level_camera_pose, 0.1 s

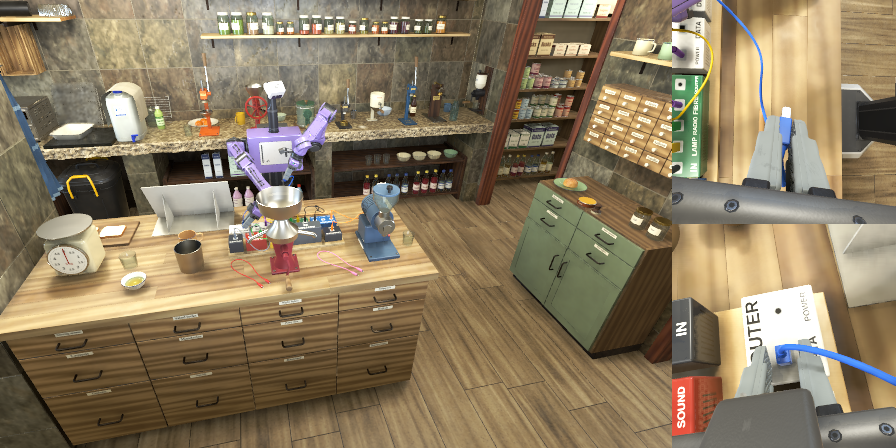R -455 1051 1672, -64 76 -14, -22 0 98, 27. L -258 885 1897, -46 89 -2, -7 -1 100, 11. Base. Camera 1128, 1 53 85, 100 -1 0
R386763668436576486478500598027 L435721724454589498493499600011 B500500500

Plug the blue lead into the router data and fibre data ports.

R387761668 L434721724450586496493500600000
